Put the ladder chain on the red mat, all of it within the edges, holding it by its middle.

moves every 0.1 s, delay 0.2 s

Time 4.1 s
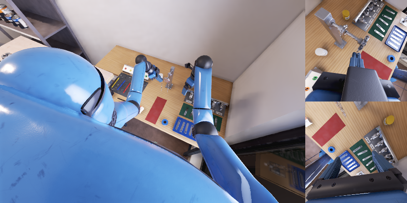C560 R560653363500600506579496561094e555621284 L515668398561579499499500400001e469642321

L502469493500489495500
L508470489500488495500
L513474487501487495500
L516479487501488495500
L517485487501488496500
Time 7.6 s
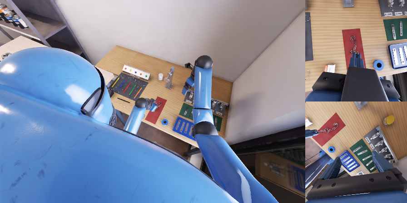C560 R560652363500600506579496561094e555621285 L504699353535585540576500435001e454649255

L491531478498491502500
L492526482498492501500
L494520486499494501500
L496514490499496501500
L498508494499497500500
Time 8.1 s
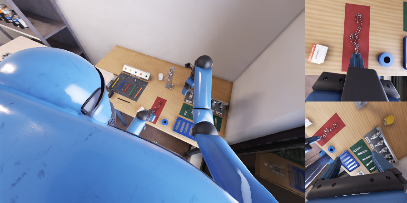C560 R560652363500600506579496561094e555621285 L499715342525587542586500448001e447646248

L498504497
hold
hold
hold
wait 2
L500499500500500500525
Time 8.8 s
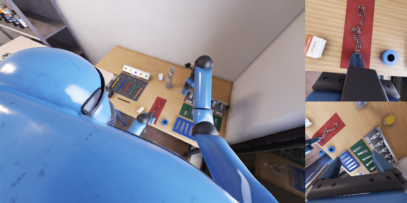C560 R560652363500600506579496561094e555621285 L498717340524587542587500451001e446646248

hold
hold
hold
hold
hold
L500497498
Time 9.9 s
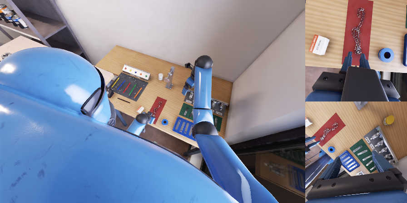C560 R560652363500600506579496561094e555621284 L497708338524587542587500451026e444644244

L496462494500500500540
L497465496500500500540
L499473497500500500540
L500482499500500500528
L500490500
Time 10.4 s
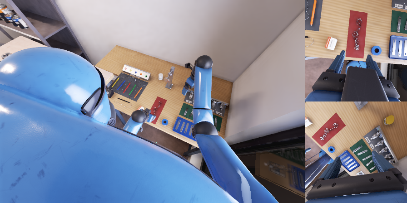C560 R560652363500600506579496561094e555621285 L495689334524587542587500451074e441641240

L499495500
hold
hold
hold
hold
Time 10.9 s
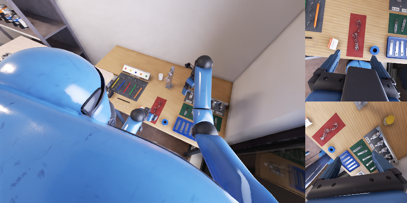C560 R560652363500600506579496561094e555621285 L495686334524587542587500451094e442641240

hold
hold
hold
hold
hold
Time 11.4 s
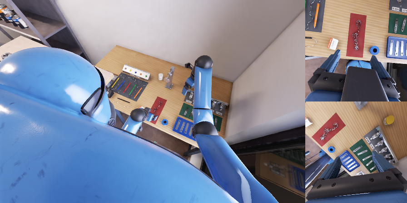C560 R560652363500600506579496561094e555621285 L495686334524587542587500451094e442641240

done
